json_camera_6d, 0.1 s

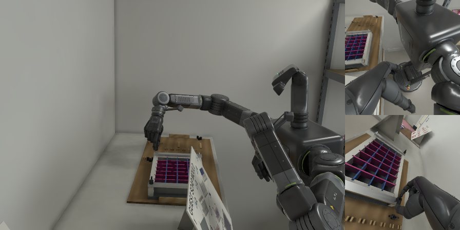R -76 143 1629, -5 96 26, -24 24 -94, 19, tips 16 24 124, 15 71 125, 7 45 63, -10 43 56, -22 42 51. L 345 196 1106, 52 85 3, 13 -4 -99, 96, tips 15 12 123, 21 -106 124, 4 -106 125, -13 -107 122, -28 -104 102. Base. Camera 659, 4 -97 -25
{"right": {"position": [-0.076, 0.143, 1.629], "rotation": [0.969, 0.108, -0.221, -0.241, 0.239, -0.941], "gripper": 0.019, "thumb": [0.016, 0.024, 0.124], "index": [0.015, 0.071, 0.125], "middle": [0.007, 0.045, 0.063], "ring": [-0.010, 0.043, 0.056], "little": [-0.022, 0.042, 0.051]}, "left": {"position": [0.345, 0.196, 1.106], "rotation": [0.843, -0.521, 0.130, 0.128, -0.041, -0.991], "gripper": 0.096, "thumb": [0.015, 0.012, 0.123], "index": [0.021, -0.106, 0.124], "middle": [0.004, -0.106, 0.125], "ring": [-0.013, -0.107, 0.122], "little": [-0.028, -0.104, 0.102]}, "base": [0.000, 0.000, 0.000]}

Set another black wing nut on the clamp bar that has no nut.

{"right": {"position": [-0.075, 0.149, 1.631], "rotation": [0.969, 0.113, -0.219, -0.241, 0.240, -0.940], "gripper": 0.004, "thumb": [0.017, 0.035, 0.121], "index": [0.016, 0.059, 0.122], "middle": [0.007, 0.045, 0.063], "ring": [-0.011, 0.042, 0.056], "little": [-0.021, 0.041, 0.051]}, "left": {"position": [0.345, 0.196, 1.107], "rotation": [0.844, -0.521, 0.131, 0.128, -0.041, -0.991], "gripper": 0.096, "thumb": [0.015, 0.012, 0.123], "index": [0.021, -0.106, 0.124], "middle": [0.004, -0.106, 0.125], "ring": [-0.013, -0.107, 0.122], "little": [-0.028, -0.104, 0.102]}, "base": [0.000, 0.000, 0.000]}
